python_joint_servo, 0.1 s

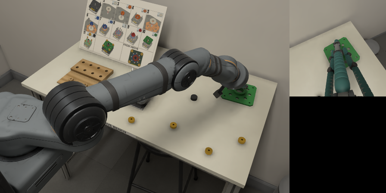R joints 70 -47 88 36 47 13 -89, 798 -394 61, 75 -16 -64, 13 -92 38, 37. Torso joints 844. Base. Camera -147 -461 781, 63 36 -69, 49 -87 0
arm.servo_j([1.221, -0.818, 1.528, 0.624, 0.816, 0.218, -1.559])
arm.gripper.move(0.037)
torso.move(0.844)
base.move(0.000, 0.000, 0.000)

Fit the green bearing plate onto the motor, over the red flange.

arm.servo_j([1.145, -0.726, 1.559, 0.584, 0.802, 0.237, -1.563])
